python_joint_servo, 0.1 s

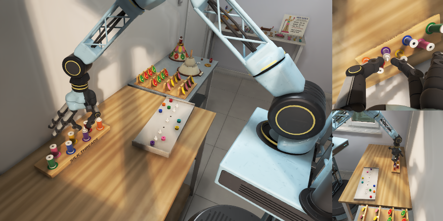R joints -4 48 20 92 -17 40 -38, 767 237 103, 3 8 -100, 38 92 8, 17, tips 0 -22 175, 30 118 163, 0 18 178, -30 119 162. Torso joints 545. Camera 94 637 713, 44 -69 -58, -81 -58 6
arm.servo_j([-0.063, 0.845, 0.345, 1.603, -0.301, 0.691, -0.663])
arm.gripper.move(0.017)
arm.move_thumb(0.000, -0.022, 0.175)
arm.move_index(0.030, 0.118, 0.163)
arm.move_middle(0.000, 0.018, 0.178)
arm.move_ring(-0.030, 0.119, 0.162)
torso.move(0.545)

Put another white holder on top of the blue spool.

arm.servo_j([-0.057, 0.821, 0.352, 1.608, -0.294, 0.711, -0.667])
arm.move_thumb(0.000, -0.021, 0.175)
arm.move_index(0.030, 0.123, 0.157)
arm.move_middle(0.000, 0.019, 0.178)
arm.move_ring(-0.030, 0.124, 0.157)
